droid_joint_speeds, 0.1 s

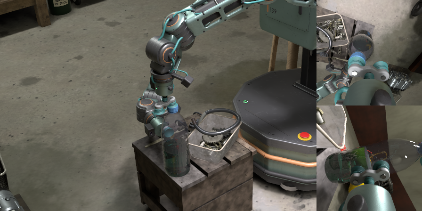R joints 61 11 65 39 -44 -45 4, 649 26 398, 16 99 0, -1 0 100, 0. L joints 116 -12 21 57 25 -55 -89, 678 65 541, 3 0 -100, 100 6 3, 0. Torso joints 247. Camera 1334 1144 1353, -43 -73 -53, -83 55 -9

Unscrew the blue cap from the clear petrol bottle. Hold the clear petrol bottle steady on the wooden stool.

[0.00, 0.00, 0.00, -0.01, 0.00, 0.00, 0.00, 1.00, -0.04, 0.16, 0.35, -0.01, 0.65, 0.11, 1.36, 1.00, 0.001]
